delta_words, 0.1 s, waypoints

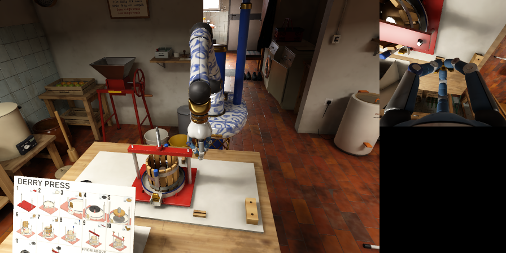R 23 511 642, 0 100 -1, 91 0 -42, 9, tips 0 -9 146, 10 6 146, -15 9 147. Base. Camera 1545, -2 52 86, 100 3 0

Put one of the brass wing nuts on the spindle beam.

R left 39 up 31 away 36 ccw 25 close 9t500510494i484496492m518488489 B500500500
